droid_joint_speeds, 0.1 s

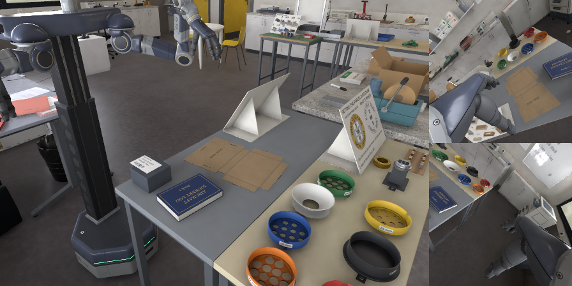R joints 81 93 -51 77 87 -91 -4, 463 -495 450, 0 0 -100, 100 0 0, 96, tips 15 -12 123, 21 106 124, 4 106 125, -13 107 122, -28 104 102. L joints 35 81 -32 90 48 -116 24, 536 251 450, 0 0 -100, -100 0 0, 96, tips 15 12 123, 21 -106 124, 4 -106 125, -13 -107 122, -28 -104 102. Torso joints 705. Base. Camera 1271 -723 730, -49 71 -50, 82 57 1

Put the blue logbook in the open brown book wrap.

[-0.03, 0.01, -0.01, -0.01, -0.01, 0.01, 0.01, 0.00, 0.000, 0.000, 0.000, 0.000, 0.000, 0.000, 0.000, 0.000, 0.000, 0.000, 0.000, 0.000, 0.000, 0.000, 0.000, 0.00, -0.01, -0.01, -0.03, -0.01, 0.03, -0.02, 0.00, 0.000, 0.000, 0.000, 0.000, 0.000, 0.000, 0.000, 0.000, 0.000, 0.000, 0.000, 0.000, 0.000, 0.000, 0.000, 0.001, 0.018, 0.012, 0.00]
